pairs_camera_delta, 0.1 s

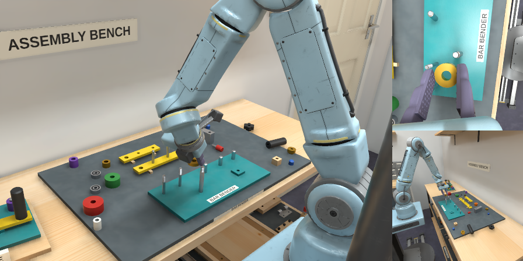R 7 75 947, 23 57 79, 84 29 -46, 30. Base. Camera 622, 5 -89 -44

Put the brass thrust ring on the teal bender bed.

position x=+4 y=-1 z=+3 rotation rx=+0.0 ry=-0.1 rz=+0.0 grip=-10 | base forward=+0 left=+0 turn_left=+0.0
